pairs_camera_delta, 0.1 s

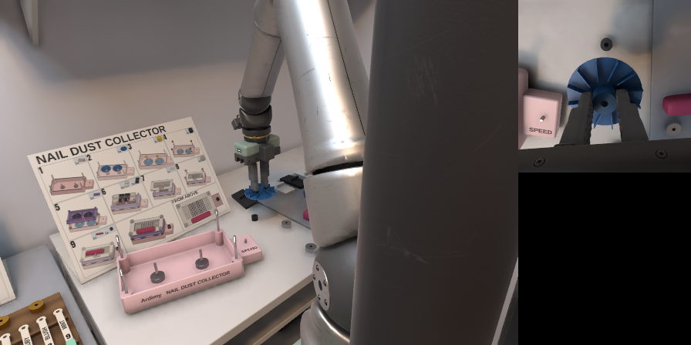R 1 29 874, 5 92 39, 76 -29 58, 23. Base. Camera 492, -5 -92 -39

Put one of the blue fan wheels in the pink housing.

position x=-44 y=+10 z=-41 rotation rx=-0.2 ry=-0.1 rz=+0.0 grip=-23 | base forward=+0 left=+0 turn_left=+0.0
